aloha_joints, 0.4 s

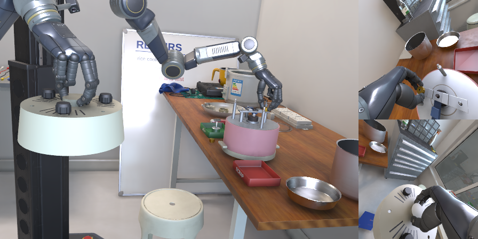R joints 69 42 -54 127 46 -103 12, 408 -267 306, 0 0 -100, 99 15 0, 32, tips 14 23 124, 24 70 125, 6 71 125, -10 43 56, -22 42 51. L joints 69 48 -42 69 49 -74 -29, 509 528 187, -1 0 -100, -100 1 1, 15, tips 14 -32 124, 24 -62 126, 6 -62 125, -10 -40 59, -21 -40 53. Torso joints 639. Base. Camera 928 -674 460, -53 80 -28, 81 58 9
[1.212, 0.839, -0.734, 1.202, 0.853, -1.286, -0.514, 0.15, 0.014, -0.032, 0.124, 0.024, -0.062, 0.126, 0.006, -0.062, 0.125, -0.010, -0.040, 0.059, -0.021, -0.040, 0.053, 1.201, 0.741, -0.945, 2.210, 0.804, -1.804, 0.205, 0.33, 0.014, 0.023, 0.124, 0.024, 0.070, 0.125, 0.006, 0.071, 0.125, -0.010, 0.043, 0.056, -0.022, 0.042, 0.051, 0.639, 0.000, 0.000, 0.000]

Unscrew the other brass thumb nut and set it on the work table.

[1.069, 0.722, -0.735, 1.391, 0.151, -1.381, 0.554, 0.00, 0.017, -0.045, 0.120, 0.022, -0.053, 0.123, 0.006, -0.057, 0.123, -0.010, -0.041, 0.056, -0.021, -0.041, 0.052, 1.200, 0.741, -0.945, 2.209, 0.804, -1.804, 0.206, 0.17, 0.016, 0.049, 0.116, 0.022, 0.056, 0.121, 0.006, 0.058, 0.120, -0.010, 0.043, 0.056, -0.021, 0.041, 0.052, 0.639, 0.000, 0.000, 0.000]
